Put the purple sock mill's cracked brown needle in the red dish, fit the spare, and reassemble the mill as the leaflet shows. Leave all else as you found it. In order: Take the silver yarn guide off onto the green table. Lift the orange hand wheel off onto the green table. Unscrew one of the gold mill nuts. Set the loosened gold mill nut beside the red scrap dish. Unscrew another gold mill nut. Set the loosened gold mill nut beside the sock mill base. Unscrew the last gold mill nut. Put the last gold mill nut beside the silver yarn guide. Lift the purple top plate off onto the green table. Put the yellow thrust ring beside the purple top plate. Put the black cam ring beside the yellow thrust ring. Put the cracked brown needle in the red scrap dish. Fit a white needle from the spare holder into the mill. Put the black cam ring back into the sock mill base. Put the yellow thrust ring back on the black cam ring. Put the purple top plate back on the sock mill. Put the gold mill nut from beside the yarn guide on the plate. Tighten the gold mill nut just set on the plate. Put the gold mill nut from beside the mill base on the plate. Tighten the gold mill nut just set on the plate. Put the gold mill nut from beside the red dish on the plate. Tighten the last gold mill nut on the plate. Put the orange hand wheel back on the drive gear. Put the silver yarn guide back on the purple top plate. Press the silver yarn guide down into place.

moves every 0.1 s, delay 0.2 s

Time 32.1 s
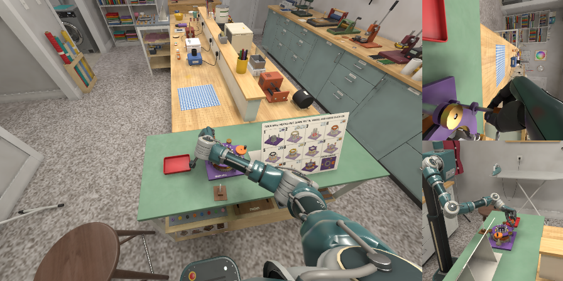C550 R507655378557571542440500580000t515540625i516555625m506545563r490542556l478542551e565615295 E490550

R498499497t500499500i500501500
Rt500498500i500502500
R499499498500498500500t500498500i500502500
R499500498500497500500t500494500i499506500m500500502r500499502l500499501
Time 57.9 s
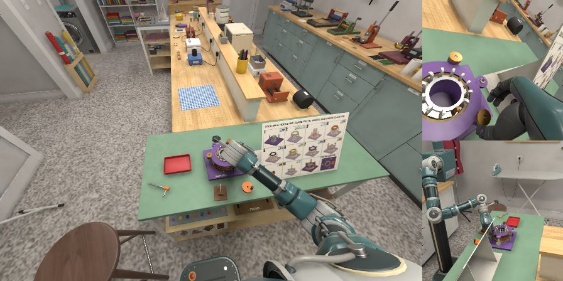C550 R539660349500600500571500571045t518512625i524572625m506572625r490540566l479539560e582622275 E490550

R487498518t504512499
R478498509t507508500
R476499496t508502501
R480500486t507497501e495503500
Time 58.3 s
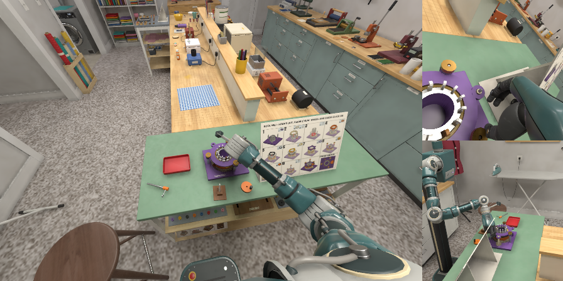C550 R540660356500600499571500571033t508524623i524572625m506572625r490540566l479539560e579621278 E490550

R490500479t505493502
R500500478t501490502
R510500483t497489502
R517501490t493491501
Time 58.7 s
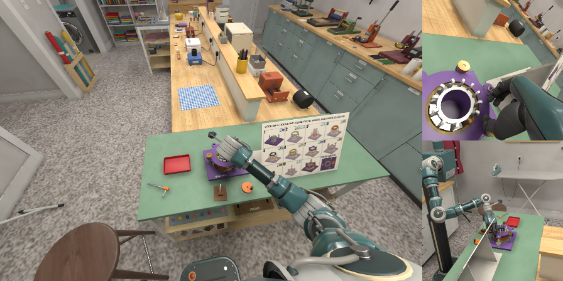C550 R534660352500600500571500571028t522529624i524572625m506572625r490540566l479539560e579623277 E490550

R520500500t490496500
R519500509t490502499
R510499518t493508499
R500499522t498511499
